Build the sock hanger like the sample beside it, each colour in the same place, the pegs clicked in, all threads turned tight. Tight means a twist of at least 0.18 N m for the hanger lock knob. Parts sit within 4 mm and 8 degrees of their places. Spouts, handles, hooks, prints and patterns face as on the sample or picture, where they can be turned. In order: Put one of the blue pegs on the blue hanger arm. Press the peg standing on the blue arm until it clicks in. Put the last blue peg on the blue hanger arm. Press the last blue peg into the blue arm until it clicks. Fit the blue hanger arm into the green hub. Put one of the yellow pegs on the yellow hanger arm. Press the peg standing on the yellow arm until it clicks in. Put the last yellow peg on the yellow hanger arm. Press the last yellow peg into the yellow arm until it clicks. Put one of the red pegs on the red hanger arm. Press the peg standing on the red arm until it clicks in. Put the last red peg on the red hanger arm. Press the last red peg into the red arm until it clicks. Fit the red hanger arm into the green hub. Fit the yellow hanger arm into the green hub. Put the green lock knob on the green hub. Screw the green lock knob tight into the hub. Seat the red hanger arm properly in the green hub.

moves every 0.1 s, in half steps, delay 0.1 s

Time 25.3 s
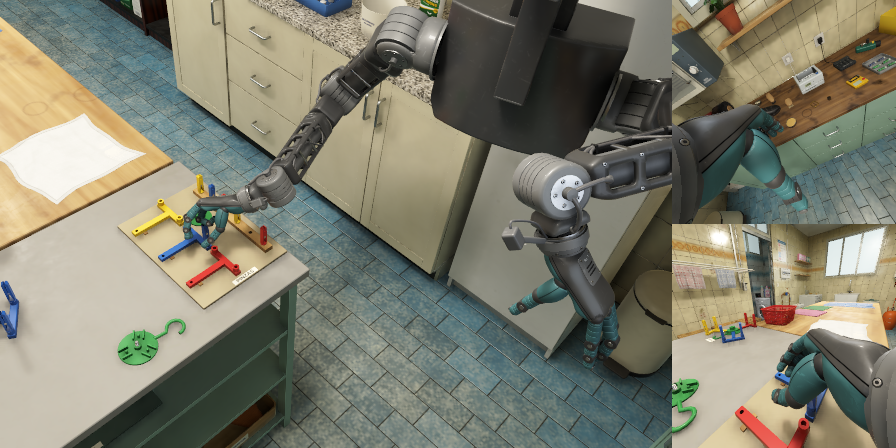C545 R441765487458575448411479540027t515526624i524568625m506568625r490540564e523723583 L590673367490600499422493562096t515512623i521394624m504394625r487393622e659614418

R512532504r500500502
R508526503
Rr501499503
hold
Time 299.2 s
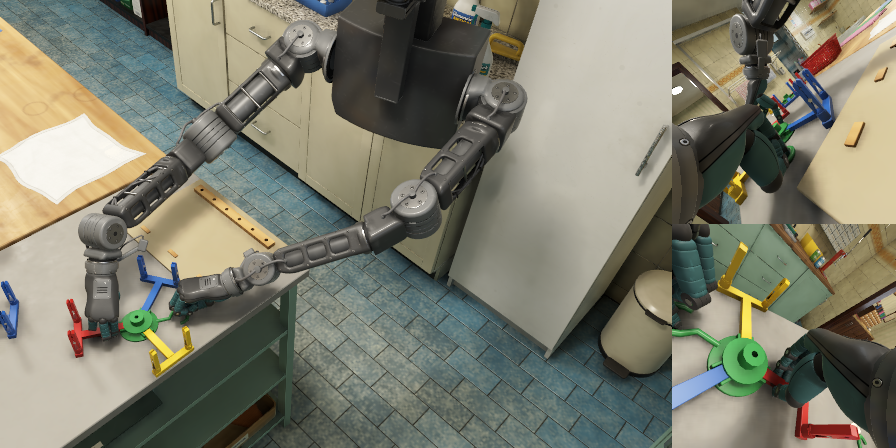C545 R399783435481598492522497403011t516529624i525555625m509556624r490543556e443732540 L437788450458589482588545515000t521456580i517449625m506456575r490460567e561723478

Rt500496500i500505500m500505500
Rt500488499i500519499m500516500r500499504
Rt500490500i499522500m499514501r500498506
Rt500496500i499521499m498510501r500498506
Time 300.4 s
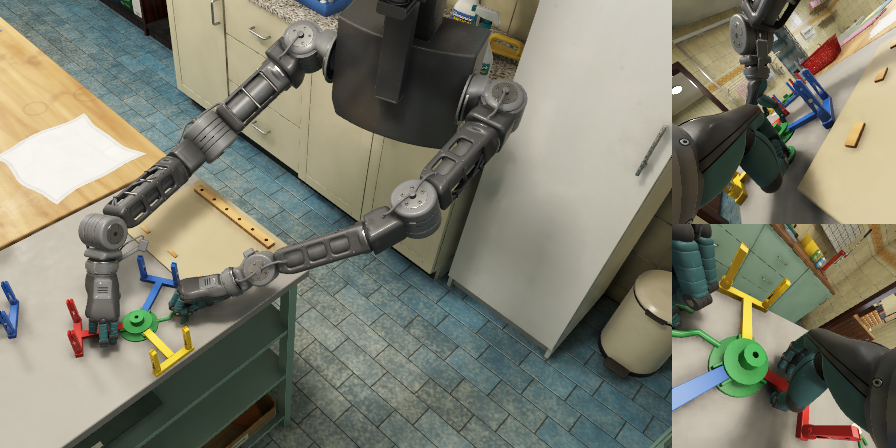C545 R399783435481598492522497403037t515521624i524573625m507572625r490540566e443732539 L437788450458589482588544515000t521456580i517450625m506456575r490460567e561724478

R502494499 L503498492e501496497
R500486500 L503490492i500497500e504494494
R500474500 L505478491i499496501e508492488
R500460500 L503464490i500498501e513484484
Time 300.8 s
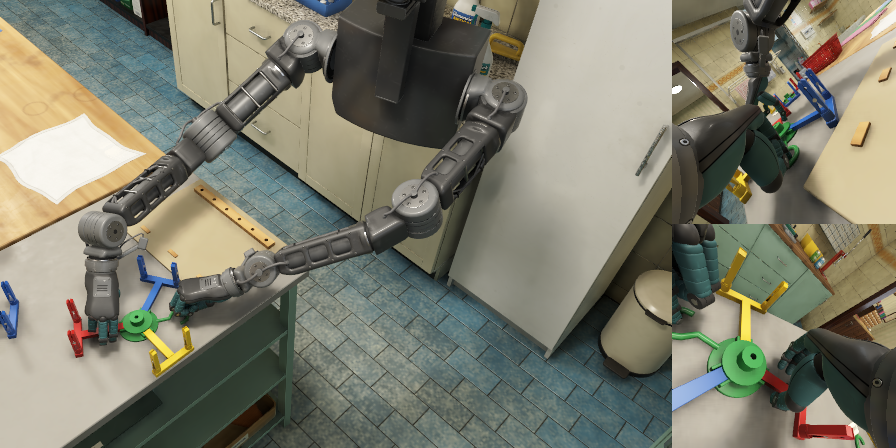C545 R399780435481598492522497403037t515521624i524573625m507572625r490540566e442732540 L438786448459589482589544515000t521456580i517453624m506456575r490460567e562722477

R499450498 L504454488i500499500e513476480
R497450499 L505454485e514480481
R498462501 L505462485e512488487
R501482502 L503480492e506494493
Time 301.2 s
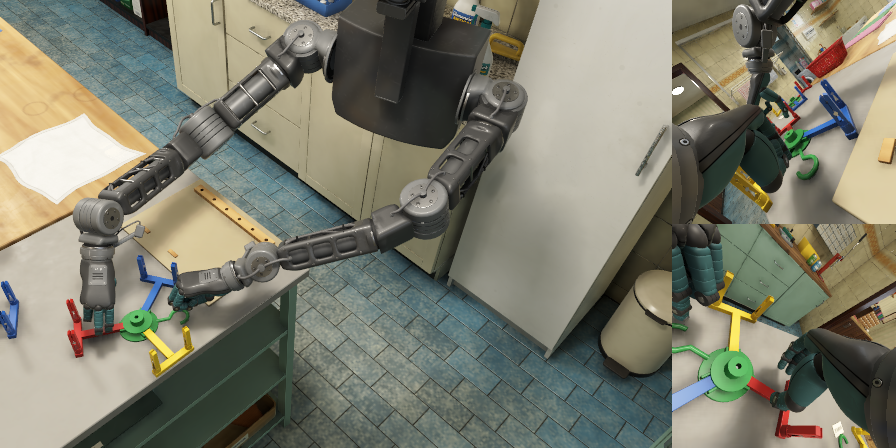C545 R399771435481598492522497403037t515521624i524573625m507572625r490540566e441730541 L438777445458589482588544515000t521456580i517452624m506456575r490460567e564719474

Le501498497
hold
hold
hold
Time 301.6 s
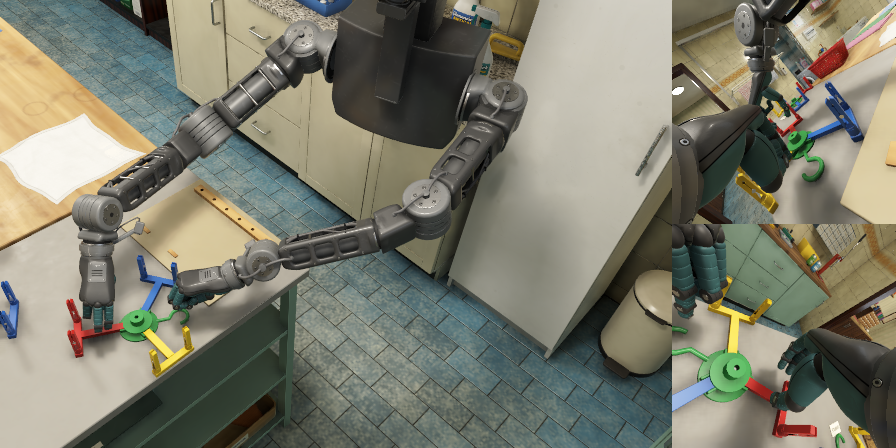C545 R399770435481598492522497403037t515521624i524573625m507572625r490540566e440730541 L439776445459589482589544515000t521456580i517452624m506456575r490460567e565718473

hold
R499498498
hold
R499498498
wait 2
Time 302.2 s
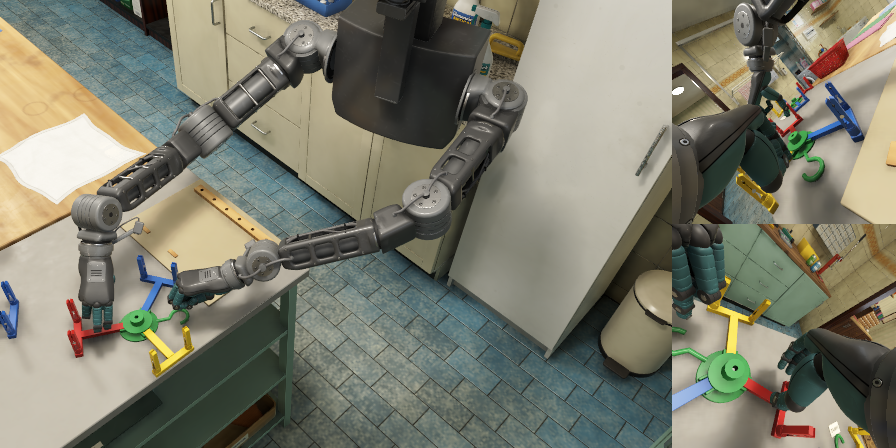C545 R399769435481598492522497403037t515521624i524573625m507572625r490540566e440729540 L439776445459589482589544515000t521456580i517452624m506456575r490460567e565718473

R500486500t500487500i500513500m500513500 L500484500e507500497
R500466500t500483500i500517500m500517500 L500466500e512498493
R501442502 L504444500e519486484
R504426509 L510426504
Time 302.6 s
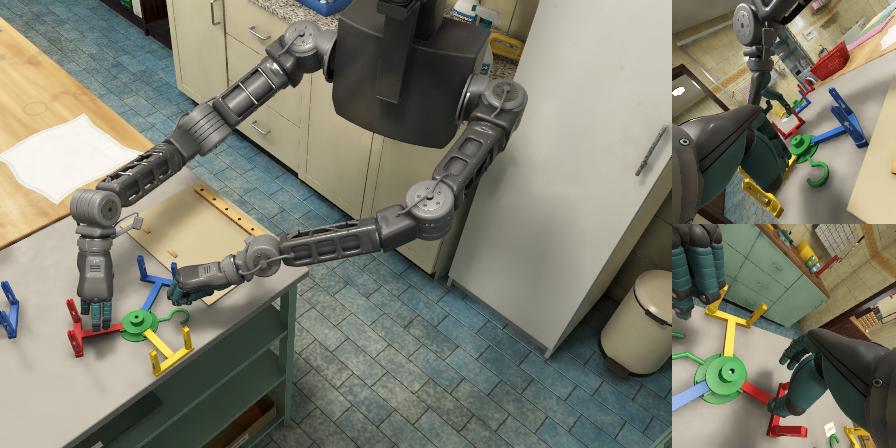C545 R399764435481598492523497403062t515508624i524586625m507585625r490540566e440728540 L439771445459589483589544515000t521456580i517452624m506456575r490460567e566718472

R514422524 L526422515
R523428540 L542430524
R533444556 L558444531
R537458559500500500500 L563458533
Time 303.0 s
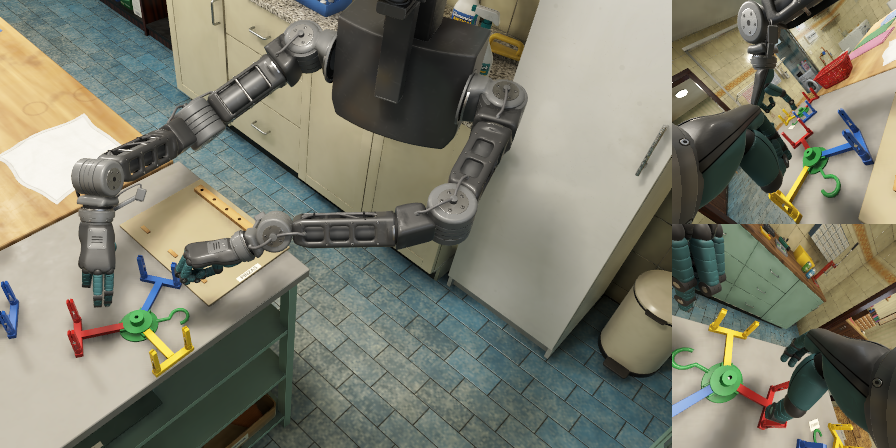C545 R403749441480598492523497403071t515504624i524589625m507589625r490540566e436728546 L445755448458589482588544515000t521456580i517452624m506456575r490460567e575714466

R530472546e479514549 L551474529
R519482531 L534484519
R509492516 L515492509
hold
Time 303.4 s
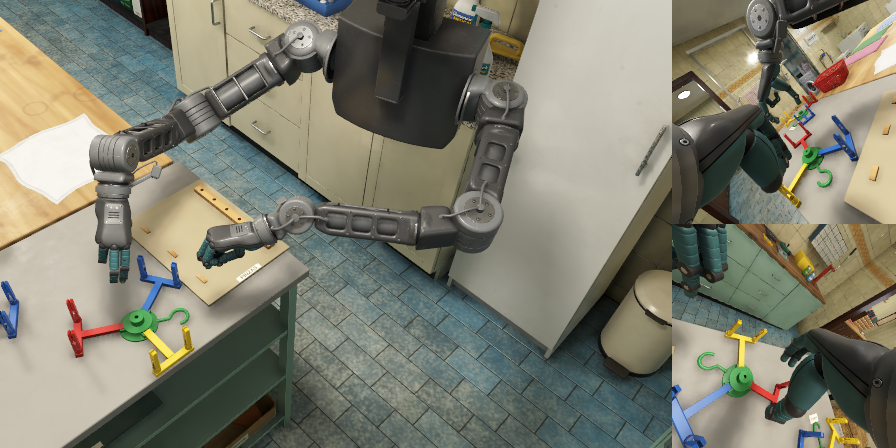C545 R409743450480598492523497403071t515504624i524589625m507589625r490540566e431731556 L455749454458589482588544515000t521456580i517452624m506456575r490460567e586714461

R500500500
hold
hold
hold
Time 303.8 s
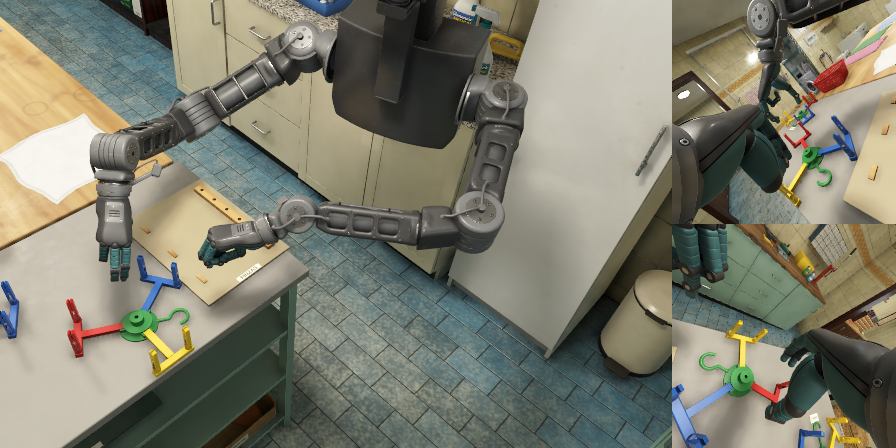C545 R409743451480598492523497403071t515504624i524589625m507589625r490540566e431731556 L455749454458589482588544515000t521456580i517452624m506456575r490460567e587714461

hold
hold
hold
hold
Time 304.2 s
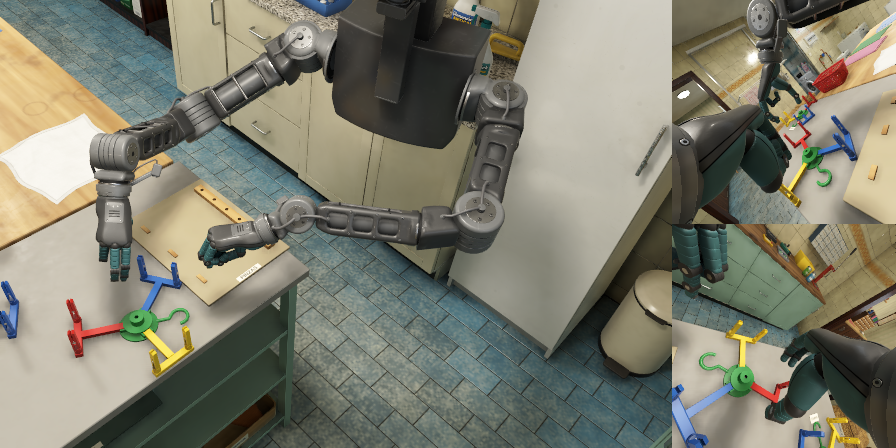C545 R409743450480598492523497403071t515504624i524589625m507589625r490540566e431731556 L455749454459589482588544515000t521456580i517452624m506456575r490460567e587714461

hold
hold
hold
hold
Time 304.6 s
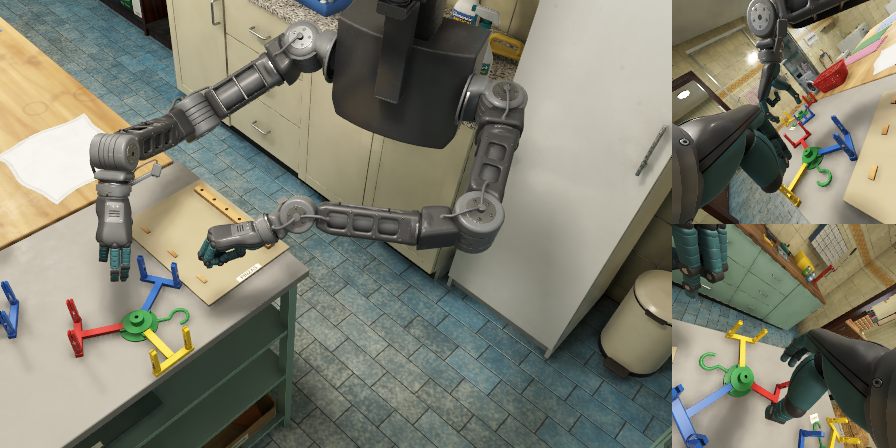C545 R409743450480598492523497403071t515504624i524589625m507589625r490540566e431731556 L455749454458589482588544515000t521456580i517452624m506456575r490460567e587714461

done
